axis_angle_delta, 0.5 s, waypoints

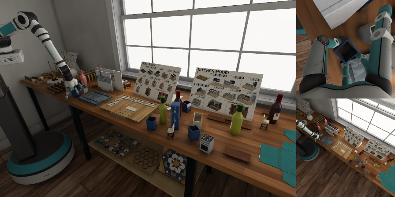R 463 -290 58, 19 31 -93, 69 -72 -10, 49, tips 0 -32 146, 102 -33 138, 18 27 146, -19 28 146, -102 -33 138. Base. Camera 269 -1776 614, 49 75 -45, 82 -57 -6

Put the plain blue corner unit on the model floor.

position: 0.8 -1.9 4.2; rotation: -0.08 0.12 -0.99 4.2; gripper: 3.4; thumb: 0.0 1.4 -0.6; index: -0.5 0.2 0.4; middle: -0.5 -1.1 -0.4; ring: 0.4 -1.2 -0.4; little: 0.5 0.2 0.4
